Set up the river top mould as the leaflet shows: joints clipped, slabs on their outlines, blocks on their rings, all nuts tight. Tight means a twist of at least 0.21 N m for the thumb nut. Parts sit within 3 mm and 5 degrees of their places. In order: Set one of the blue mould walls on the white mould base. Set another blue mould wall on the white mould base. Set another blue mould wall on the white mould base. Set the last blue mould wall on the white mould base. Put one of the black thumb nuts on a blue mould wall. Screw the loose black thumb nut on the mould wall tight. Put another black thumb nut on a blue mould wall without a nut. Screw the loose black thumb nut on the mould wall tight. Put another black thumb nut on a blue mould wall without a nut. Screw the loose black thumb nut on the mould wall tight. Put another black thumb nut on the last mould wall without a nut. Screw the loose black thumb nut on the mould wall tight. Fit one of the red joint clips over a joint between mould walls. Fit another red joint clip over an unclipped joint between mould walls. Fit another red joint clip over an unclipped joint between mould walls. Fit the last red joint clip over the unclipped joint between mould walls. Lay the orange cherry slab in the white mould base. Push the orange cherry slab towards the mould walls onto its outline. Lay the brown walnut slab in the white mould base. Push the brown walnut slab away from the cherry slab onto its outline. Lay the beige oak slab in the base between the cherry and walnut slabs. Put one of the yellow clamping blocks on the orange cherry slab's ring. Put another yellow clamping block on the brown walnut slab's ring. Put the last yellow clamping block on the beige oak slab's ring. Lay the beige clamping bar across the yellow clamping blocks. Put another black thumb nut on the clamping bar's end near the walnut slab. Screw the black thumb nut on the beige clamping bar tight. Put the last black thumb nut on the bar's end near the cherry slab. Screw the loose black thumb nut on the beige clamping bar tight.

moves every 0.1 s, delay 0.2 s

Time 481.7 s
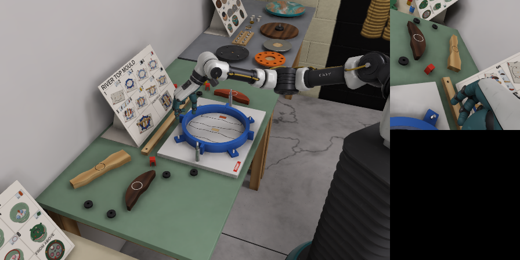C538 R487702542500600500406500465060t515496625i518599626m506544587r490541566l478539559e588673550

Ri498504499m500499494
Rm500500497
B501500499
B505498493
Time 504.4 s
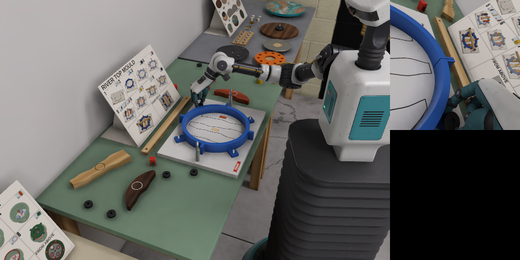C538 R503727594500600500407501462003t501534625i529560626m506545570r490542562l479541556e601685582

Rt512508498i493491496
Rt513509498i493490496
Rt513510497i494490496
Rt512512496i494489496
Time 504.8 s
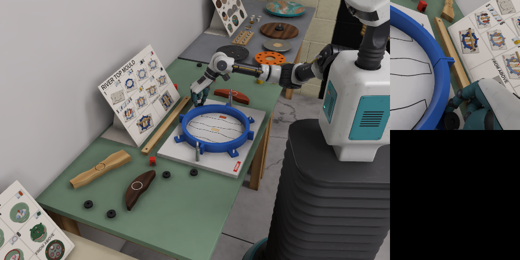C538 R503727594500600500407500462009t505530625i524563626m506545570r490542562l479541556e601685582

R501498499t511513496i495488496
Rt510514496
Rt504500500i498501500
Rt502497500i499504500
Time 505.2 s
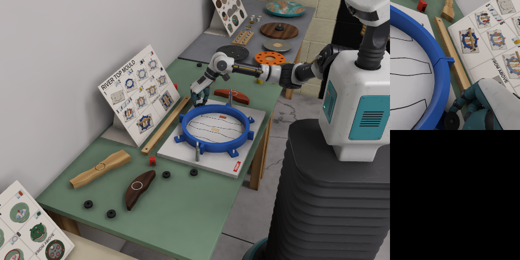C538 R503727594500600500407500462013t513527625i516566626m506545570r490542562l479541556e601685582

Rt500497500i500504500
Rt496498499i505502499
Rt489502500i511498500
Rt485506500i514494500
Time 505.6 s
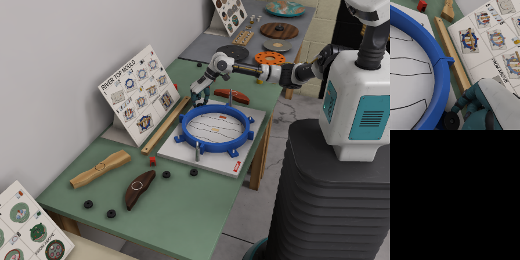C538 R503727594500600500407500462018t513524625i517570626m506545570r490542562l479541556e601685582

Rt487508500i512492500
Rt495509499i504491499
Rt505511499i497489498
Rt510513499i493487497
